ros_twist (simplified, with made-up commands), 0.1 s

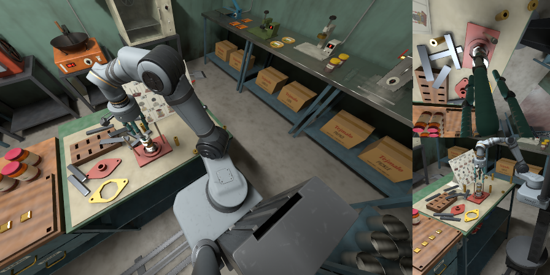R 506 176 192, 1 1 -100, -56 -83 -1, 61. Base. Camera -1 130 746, 46 -31 -83, -56 -83 0

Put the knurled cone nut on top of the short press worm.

twist: {linear: {x: 0.005, y: -0.009, z: 0.255}, angular: {x: 0.07, y: 0.07, z: 0.05}}
gripper: {position: 0.061}
cmd_vel: {linear: {x: 0.000, y: 0.000}, angular: {z: 0.00}}
